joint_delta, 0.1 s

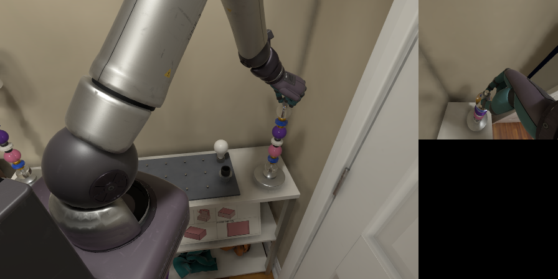R joints 32 39 17 100 92 -33 -33, 598 -248 368, 43 4 -90, 9 -100 0, 7, tips 15 31 124, 15 62 126, 7 45 62, -10 43 55, -22 42 51. Torso joints 855. Base. Camera -117 -219 765, 74 23 -64, 30 -95 0

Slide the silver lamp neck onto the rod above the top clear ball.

R500500500500500500500493t500501501i501502501m499497512r500500501l500500500 B500500500
